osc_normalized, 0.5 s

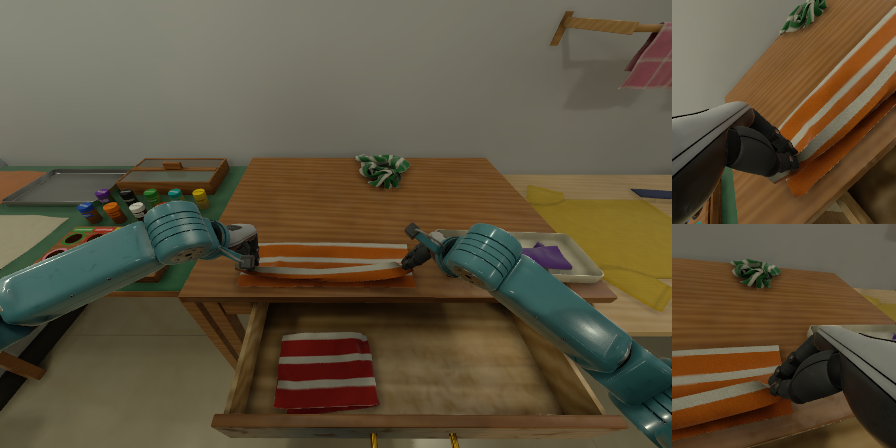R 523 -159 880, 19 44 -88, 82 -57 -11, 0, tips 14 41 125, 22 46 124, 7 50 126. L 521 187 877, 0 -1 -100, -99 11 0, 0, tips 15 -42 125, 22 -51 126, 5 -47 124. Base. Head 0 42. Camera 176 0 1309, 74 0 -67, 0 -100 0

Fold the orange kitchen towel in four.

[0.063, -0.006, 0.095, 0.028, -0.085, 0.177, 1.00, 0.000, 0.000, 0.000, 0.000, 0.000, 0.000, 0.000, 0.000, 0.000, 0.070, -0.002, 0.108, -0.028, -0.049, 0.001, 1.00, 0.000, 0.000, 0.000, 0.000, 0.000, 0.000, 0.000, 0.000, 0.000, 0.000, 0.000, 0.000, 0.000, 0.000]
